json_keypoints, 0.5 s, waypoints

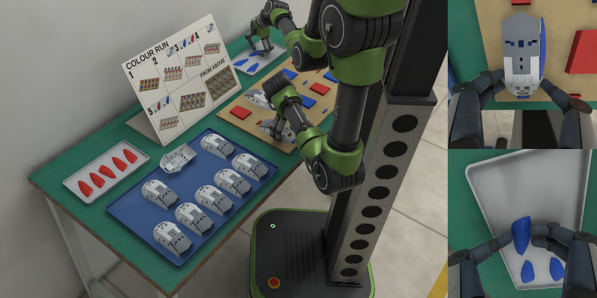R 247 -623 0, 2 -2 -100, -74 67 -3, 25, tips 0 -23 130, 12 19 130, -12 20 130. L 155 -105 27, 2 0 -100, -68 -74 -1, 56, tips 0 38 146, 12 -36 147, -12 -35 146. Base. Camera 292 1016 1050, 4 -71 -70, -100 -6 0
{"right": {"points": [244.2, -621.4, 120.1, 263.8, -638.7, 0.8, 230.5, -608.2, -0.5], "thumb": [0.0, -22.7, 129.8], "index": [11.5, 19.5, 130.3], "middle": [-11.5, 19.7, 130.4]}, "left": {"points": [152.7, -104.9, 146.8, 129.7, -133.2, 26.3, 181.2, -77.0, 27.4], "thumb": [0.0, 37.5, 145.5], "index": [11.5, -36.1, 146.7], "middle": [-11.5, -35.4, 146.5]}, "base": [0.0, 0.0, 0.000]}

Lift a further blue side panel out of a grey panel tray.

{"right": {"points": [246.6, -620.7, 120.7, 265.0, -641.1, 1.5, 233.5, -605.3, 0.1], "thumb": [0.0, -22.9, 129.6], "index": [11.5, 21.6, 130.3], "middle": [-11.5, 21.8, 130.5]}, "left": {"points": [154.8, -102.1, 179.6, 127.9, -134.7, 59.0, 187.2, -69.9, 60.2], "thumb": [0.0, 42.7, 145.5], "index": [11.5, -41.1, 146.7], "middle": [-11.5, -40.6, 146.5]}, "base": [0.4, -0.1, 0.000]}
